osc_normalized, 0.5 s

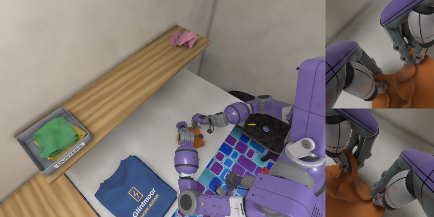R 485 -79 833, 7 13 -99, 100 -8 6, 0, tips 13 40 124, 23 49 125, 3 50 126, -13 47 122. L 512 -7 833, -3 -14 -99, -78 62 -6, 0, tips 17 -47 121, 20 -60 127, 4 -53 125, -12 -49 122. Base. Camera 305 451 1826, 36 -42 -83, -76 -65 0

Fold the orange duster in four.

[0.109, -0.090, -0.113, 0.035, 0.064, -0.063, 1.00, 0.000, 0.000, 0.000, 0.000, 0.000, 0.000, 0.000, 0.000, 0.000, 0.000, 0.000, 0.000, 0.128, -0.101, -0.116, 0.016, 0.046, -0.066, 1.00, 0.000, 0.000, 0.000, 0.000, 0.000, 0.000, 0.000, 0.000, 0.000, 0.000, 0.000, 0.000, 0.000, 0.000, 0.000]
